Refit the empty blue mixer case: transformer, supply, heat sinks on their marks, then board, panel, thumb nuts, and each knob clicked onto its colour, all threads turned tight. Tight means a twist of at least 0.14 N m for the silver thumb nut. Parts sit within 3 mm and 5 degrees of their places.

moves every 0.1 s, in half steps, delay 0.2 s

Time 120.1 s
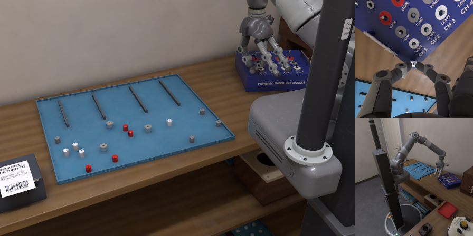C533 R574657589504600497574495432008t500484676i530625656m500515678r470624658e545536513

R497498499500386500500t500499500m500499499
R500498500500386500500
R501500497498386501500
R501502497498386501500
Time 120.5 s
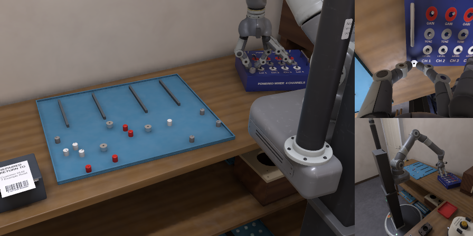C533 R574657589505600501599495514008t500484676i530625656m500515679r470624658e554528512

R502508499500386500500
R502514499500404500500
R500512500500486500500
R497512499499572503500
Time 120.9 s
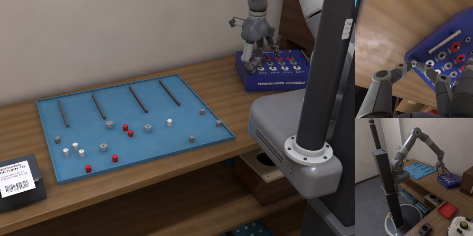C533 R575658589503600504553495585008t500483676i530625656m500514678r470624658e566523513

R497512499498610501500
R497510499498618501500
R498510501500620500500
R498510501499618498500t500501500
